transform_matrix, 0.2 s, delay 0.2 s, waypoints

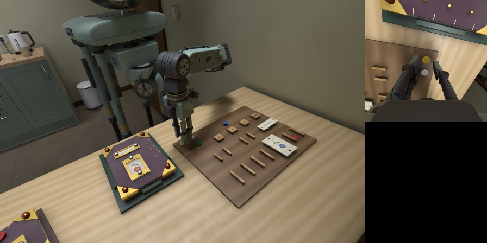R 598 -91 915, 0 0 -100, -100 -9 0, 32. Base. Camera 1003 -375 1324, -66 48 -58, 64 76 -10
matrix: 0.085 -0.996 -0.004 0.598 -0.996 -0.085 -0.001 -0.091 0.000 0.004 -1.000 0.915; gripper: 0.032
base: 0.000 0.000 0.000

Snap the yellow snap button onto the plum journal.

matrix: 0.086 -0.996 -0.003 0.599 -0.996 -0.086 -0.001 -0.093 0.001 0.003 -1.000 0.906
base: -0.001 0.000 0.000
